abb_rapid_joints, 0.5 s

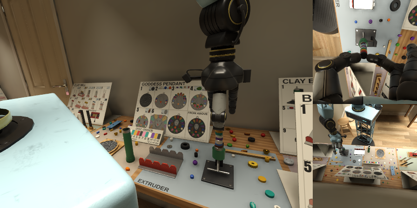R joints -21 25 -19 133 23 23 -42, 532 40 960, 4 1 -100, 91 42 4, 12, tips 0 -21 159, 30 111 168, 0 14 160, -30 110 167. Torso joints 564. Camera 153 -163 1141, 59 77 -26, 78 -62 -8
MoveAbsJ [-21.2,25.0,-19.0,132.9,22.7,22.8,-41.8], vmax, fine, tool0;
g_MoveTo 11.9;
Set_thumb [0.0,-21.2,158.5];
Set_index [30.3,110.8,167.8];
Set_middle [0.0,14.1,160.1];
Set_ring [-30.3,110.2,167.4];
Set_torso [564.4];

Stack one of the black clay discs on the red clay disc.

MoveAbsJ [-21.3,24.8,-19.1,132.9,22.6,23.0,-41.6], vmax, fine, tool0;
g_MoveTo 13.9;
Set_thumb [0.0,-22.2,158.5];
Set_index [30.3,111.1,167.3];
Set_middle [0.0,14.6,160.5];
Set_ring [-30.3,111.1,166.9];
